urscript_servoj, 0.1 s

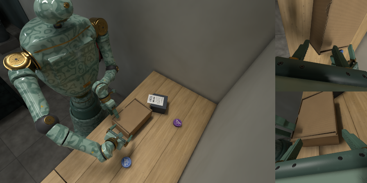R joints 76 21 -110 46 -38 73 -122, 531 -67 88, -18 82 -54, 98 12 -15, 110. L joints 22 2 -55 109 29 -116 -3, 411 -16 91, 54 -6 -84, 84 -7 54, 64. Torso joints 364. Base. Camera 809 -326 977, -36 50 -79, 78 62 4
servoj([1.3268, 0.3602, -1.9197, 0.8084, -0.6638, 1.2661, -2.1278]) # right
rq_move(0) # right
servoj([0.3820, 0.0363, -0.9582, 1.8953, 0.4982, -2.0242, -0.0445]) # left
rq_move(107) # left
set_torso([0.364])
set_base([0.000, 0.000, 0.0000])

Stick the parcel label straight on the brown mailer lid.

servoj([1.3262, 0.3580, -1.9200, 0.8049, -0.6640, 1.2671, -2.1279]) # right
servoj([0.3399, 0.0775, -0.9032, 2.0450, 0.5149, -2.1286, -0.0337]) # left
rq_move(146) # left
set_base([0.000, 0.000, -0.0002])
